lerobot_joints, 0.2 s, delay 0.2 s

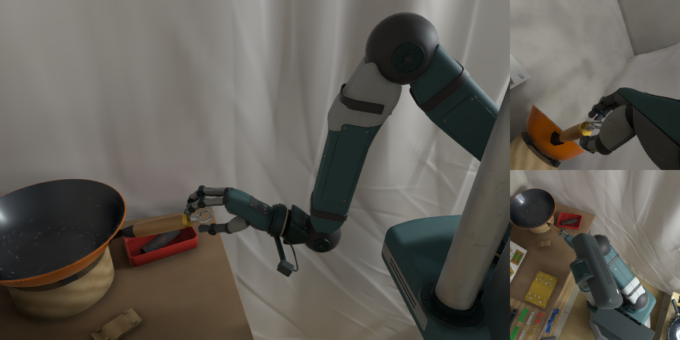R joints -77 41 132 -96 -2, 169 557 1000, 22 89 -40, 6 40 92, 35, tips 15 22 124, 24 72 125, 6 72 125. Torso joints 611. Base. Camera -425 505 1468, 85 -8 -52, -9 -100 1
{"j1.pos": -77.5, "j2.pos": 41.3, "j3.pos": 131.7, "j4.pos": -96.3, "j5.pos": -1.7, "grip.pos": 37, "thumb_x.pos": 14.8, "thumb_y.pos": 21.5, "thumb_z.pos": 124.3, "index_x.pos": 24.0, "index_y.pos": 71.8, "index_z.pos": 125.3, "middle_x.pos": 6.4, "middle_y.pos": 72.1, "middle_z.pos": 125.3, "t1.pos": 610.7, "forward.pos": 0.0, "left.pos": 0.0, "turn_left.pos": 0.0}

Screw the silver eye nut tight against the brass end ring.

{"j1.pos": -78.5, "j2.pos": 25.2, "j3.pos": 135.7, "j4.pos": -65.3, "j5.pos": -17.0, "grip.pos": 37, "thumb_x.pos": 15.0, "thumb_y.pos": 21.1, "thumb_z.pos": 124.4, "index_x.pos": 24.1, "index_y.pos": 71.8, "index_z.pos": 125.3, "middle_x.pos": 6.3, "middle_y.pos": 72.5, "middle_z.pos": 125.2, "t1.pos": 610.7, "forward.pos": 0.1, "left.pos": 0.0, "turn_left.pos": 0.0}
